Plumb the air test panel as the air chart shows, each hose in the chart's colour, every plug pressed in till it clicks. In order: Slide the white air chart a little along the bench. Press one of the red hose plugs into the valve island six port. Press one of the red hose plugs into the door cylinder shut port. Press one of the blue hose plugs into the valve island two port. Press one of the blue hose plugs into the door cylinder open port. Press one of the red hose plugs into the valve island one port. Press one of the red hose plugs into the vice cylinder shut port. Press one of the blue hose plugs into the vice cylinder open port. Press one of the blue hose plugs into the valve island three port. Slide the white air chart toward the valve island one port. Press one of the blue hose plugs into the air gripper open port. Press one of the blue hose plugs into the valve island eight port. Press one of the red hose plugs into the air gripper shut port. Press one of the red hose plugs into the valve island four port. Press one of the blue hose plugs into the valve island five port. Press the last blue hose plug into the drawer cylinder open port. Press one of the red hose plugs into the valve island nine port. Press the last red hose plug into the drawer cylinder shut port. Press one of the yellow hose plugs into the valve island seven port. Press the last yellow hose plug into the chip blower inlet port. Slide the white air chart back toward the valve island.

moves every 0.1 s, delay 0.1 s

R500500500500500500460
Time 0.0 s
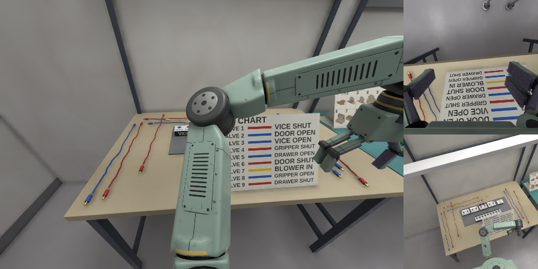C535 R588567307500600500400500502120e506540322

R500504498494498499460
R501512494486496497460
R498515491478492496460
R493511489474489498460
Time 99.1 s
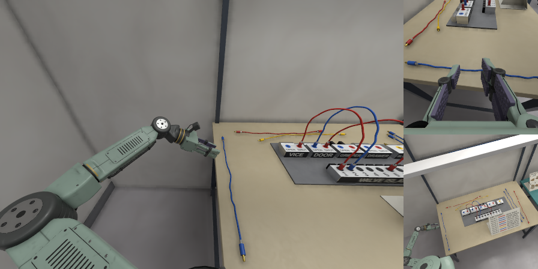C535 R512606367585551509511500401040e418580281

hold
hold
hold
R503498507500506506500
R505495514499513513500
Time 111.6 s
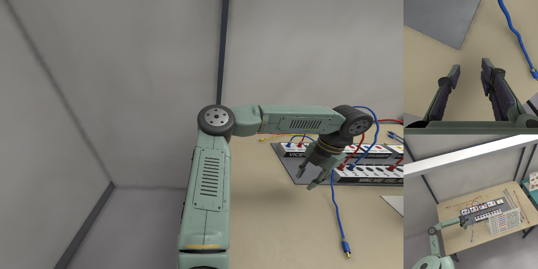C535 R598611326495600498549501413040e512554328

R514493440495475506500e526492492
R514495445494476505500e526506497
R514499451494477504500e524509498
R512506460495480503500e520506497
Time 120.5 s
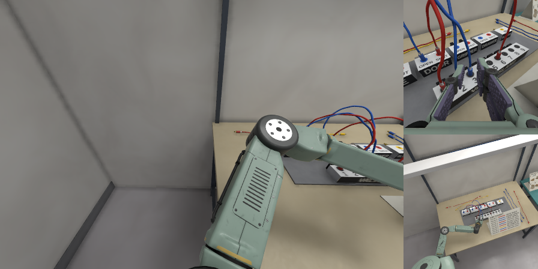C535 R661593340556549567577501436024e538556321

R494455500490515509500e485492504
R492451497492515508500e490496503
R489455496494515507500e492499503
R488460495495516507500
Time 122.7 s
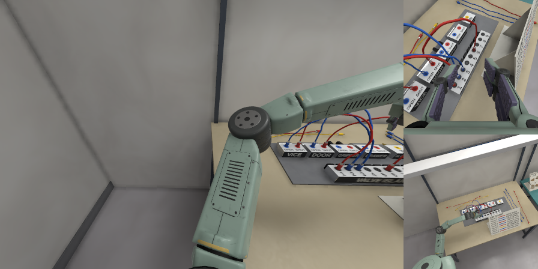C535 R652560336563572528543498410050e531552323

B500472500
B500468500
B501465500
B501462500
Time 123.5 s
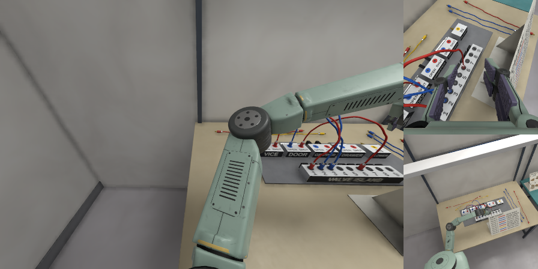C535 R652561336563572528543498410050e530552323

B500459500
B501461500
B501464500
B500468500
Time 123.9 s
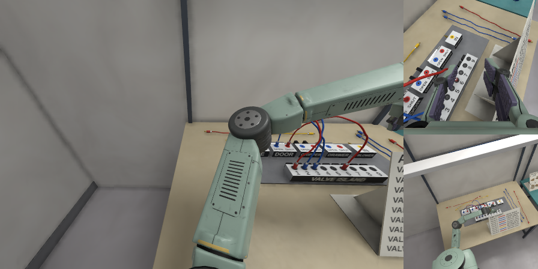C535 R652561336563572528543498410050e530552323

B500472500
B500477500
B500483500
B500489500
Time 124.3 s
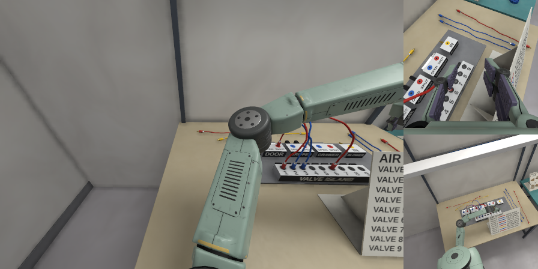C535 R652561336563572528543498410050e530552323

B500495500
hold
hold
R495491497494506499500
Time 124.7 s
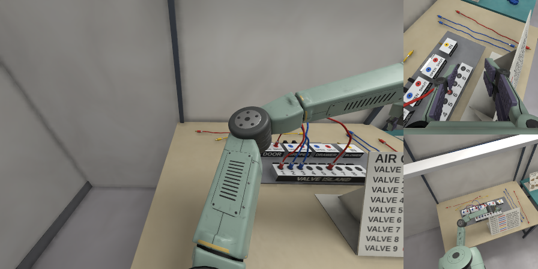C535 R652560336563572528543498410050e531552323

R492483494487512498500
R489480494482516498500
R489482494480518499500
R491485492480518499500
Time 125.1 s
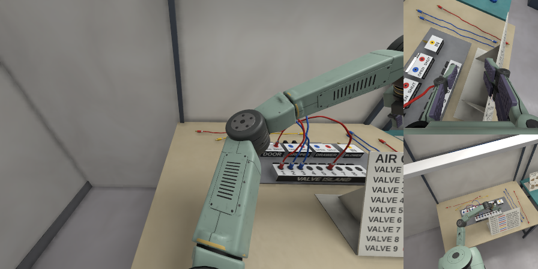C535 R648553334568573496522475406050e531556324

R495489490482517500500
R501497489485515501500
R507504487488512501500
R511511488492508501500
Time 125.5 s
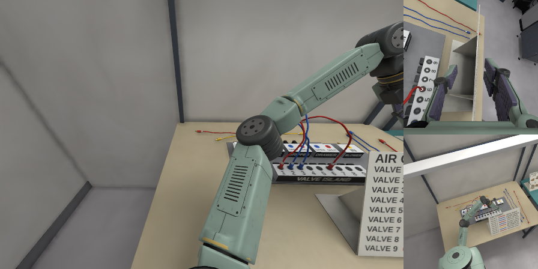C535 R648551329563569465502454411050e540558321

R512513490496504501500
R508509494
hold
hold
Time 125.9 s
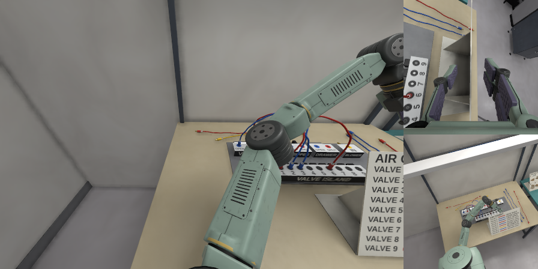C535 R651554326561569460499451413050e543560320

hold
R507508495500500500490
R515516491
R518520488
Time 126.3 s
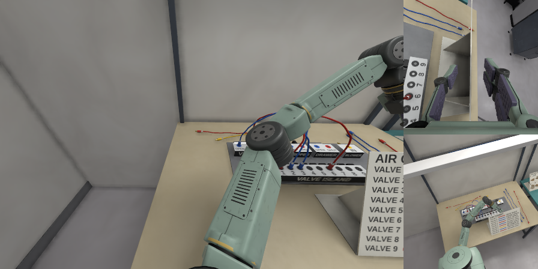C535 R655558324561569461499451413043e545562320

R518520489
R518520489
R518520489500500500490
R514517491
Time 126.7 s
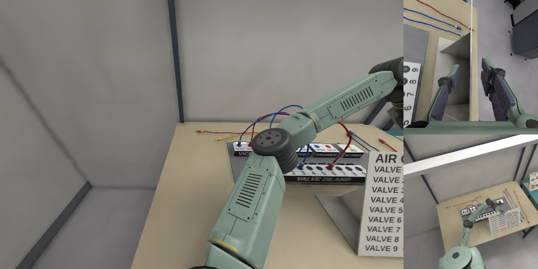C535 R662566319561569460499450413037e549566318

R511512492
R506506495
hold
hold
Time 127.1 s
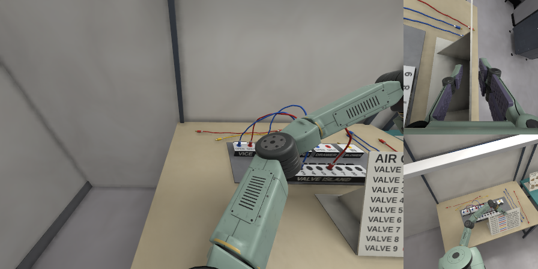C535 R665570317561569461499451413030e550568318

R499500501500500500470
hold
R500500500
hold
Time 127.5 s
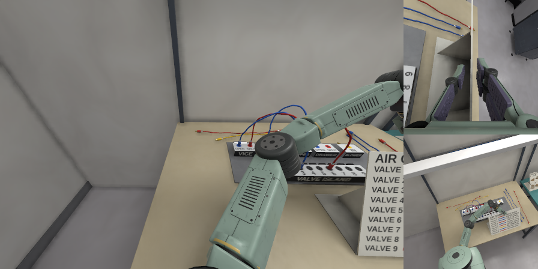C535 R665570317561569461499451413014e550568318

hold
hold
hold
hold
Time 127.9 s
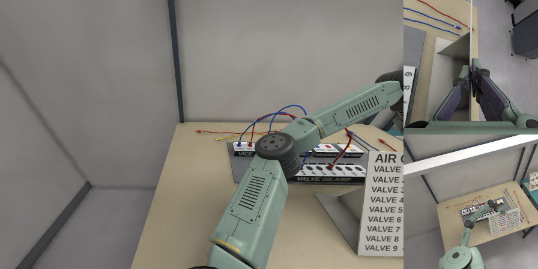C535 R665570317561569461499451413003e550568318

hold
hold
R498491500
R494483500
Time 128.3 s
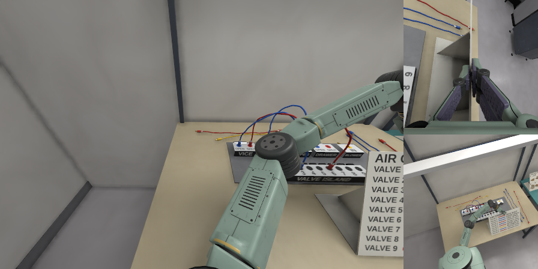C535 R665569317561569461499451413003e550567318

R482481500
R469485500
R457491502
R451496502e457515524
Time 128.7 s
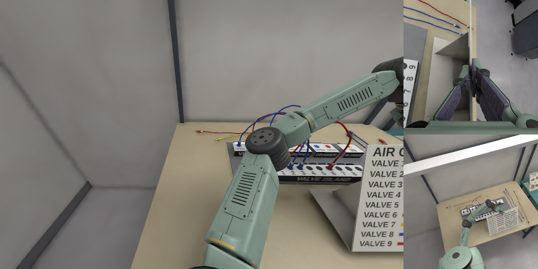C535 R653563317561569462500451413003e540567323

R447498501
R447499500
R447500501
R447499501
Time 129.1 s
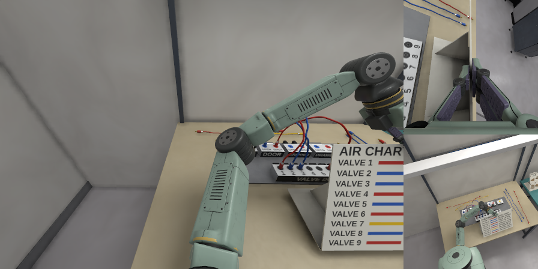C535 R631563318562569462500451413003e520573332

R447500501
R445500500
R447500500499500500500
R448499501e460515501
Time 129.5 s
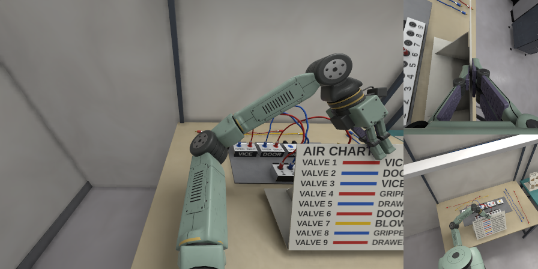C535 R608563318562569462500451413003e501578334

R448499501e462516499
R447499501e462515497
R446499501
R449500501
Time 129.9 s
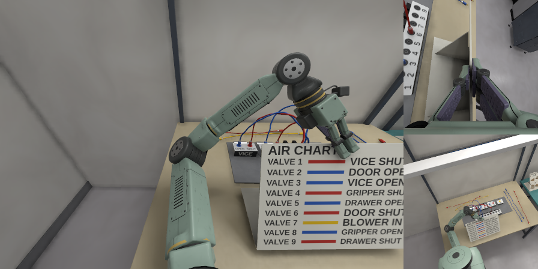C535 R586563318562569462500451413003e484584333

R449500501
R447499501
R449500501
R455501501
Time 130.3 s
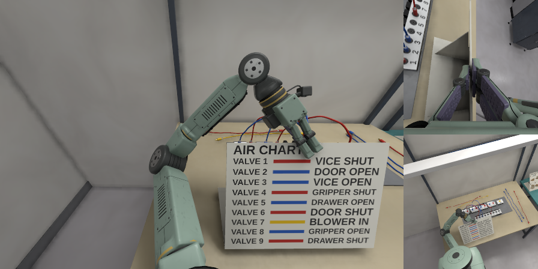C535 R564563318562569461500451413003e469589329

R462503501
R468506500e475511488
R481511500e479506489
R491514500e484506491
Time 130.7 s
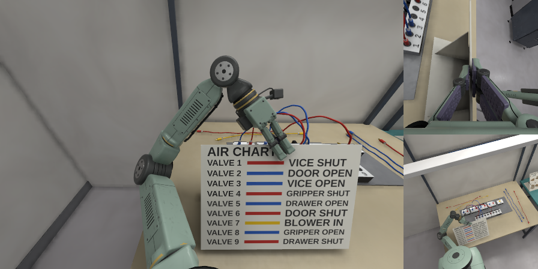C535 R551566319562569461500451413003e458593324

R497511500
R499507501
R500504500
R500503500
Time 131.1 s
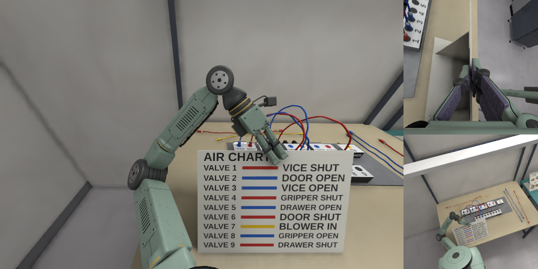C535 R550570319562568461500450413003e456596322

hold
hold
R500499500
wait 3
R500500500500500500514
hold
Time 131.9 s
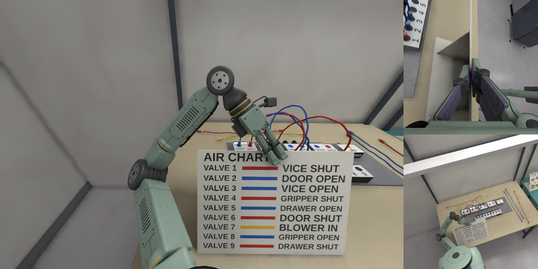C535 R550570319561569461500450413003e456596322

hold
hold
hold
hold
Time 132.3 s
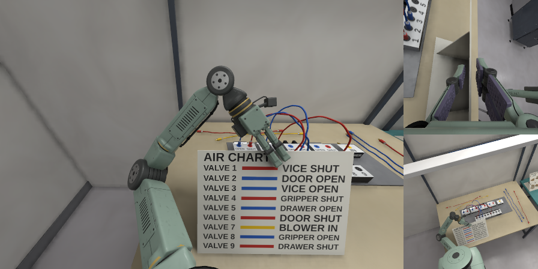C535 R550570319561569461500450413020e456596322

R497497502500500500520
R489488507
R481479512e492483497
R478475514e485474492
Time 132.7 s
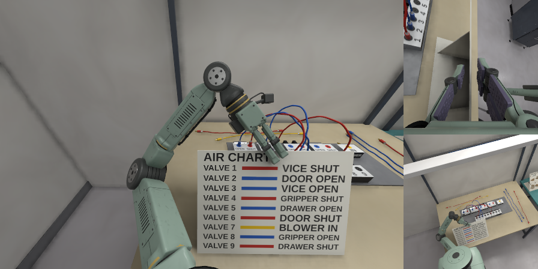C535 R546565321561568461500450413031e455592322

R478476514e483471491
R479476513e484468489
R479475515501497500500e486472489
R480474518504488499500e484475486
